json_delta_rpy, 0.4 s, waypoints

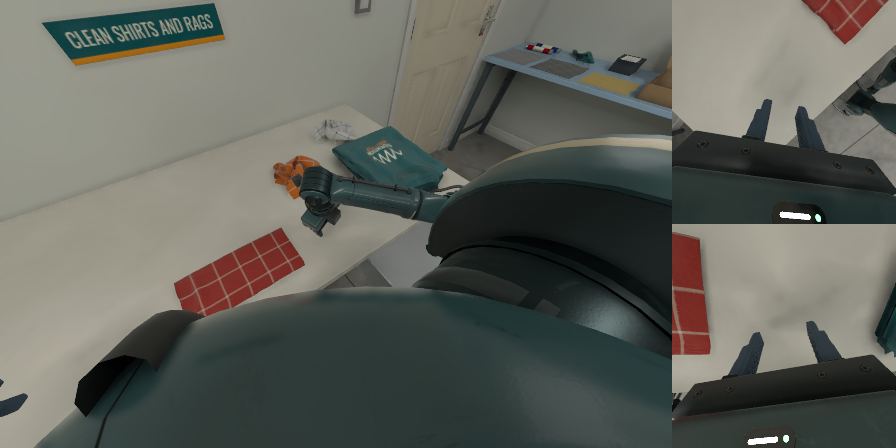R 424 -248 859, 20 -21 -96, 31 -91 27, 61. L 368 352 961, 34 -17 -93, -83 -52 -21, 34. Base. Head -36 53. Camera 90 -43 1366, 49 -35 -79, -58 -81 0

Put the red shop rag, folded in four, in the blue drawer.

{"right": {"position": {"x": 24.5, "y": 152.6, "z": 1.5}, "rotation": {"roll": 11.7, "pitch": 9.8, "yaw": -15.5}, "grip": 0.57}, "left": {"position": {"x": -0.1, "y": -0.3, "z": -0.2}}, "base": {"forward": 0.0, "left": -0.2, "turn_left": 0.0}, "head": {"pan": 0.1, "tilt": 0.0}}
